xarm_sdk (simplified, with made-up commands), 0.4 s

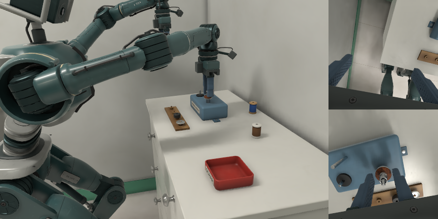R 574 -32 96, -1 0 -100, -5 -100 0, 34. L 482 280 245, 0 0 -100, 0 -100 0, 110. Base. Camera 259 -879 371, 16 92 -35, 98 -19 -7
right.set_servo_cartesian([574.0, -31.9, 95.9, 179.8, 0.5, -2.8])
right.set_gripper_position(266)
left.set_servo_cartesian([481.9, 280.1, 245.1, -180.0, 0.0, 0.0])
left.set_gripper_position(850)
base.move(0.0, 0.0, 0.0)

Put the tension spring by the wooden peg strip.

right.set_servo_cartesian([573.5, -32.2, 94.2, 179.8, 0.5, -2.9])
right.set_gripper_position(4)
left.set_servo_cartesian([481.8, 280.2, 245.1, -180.0, 0.0, 0.0])
base.move(-0.2, 0.0, 0.0)
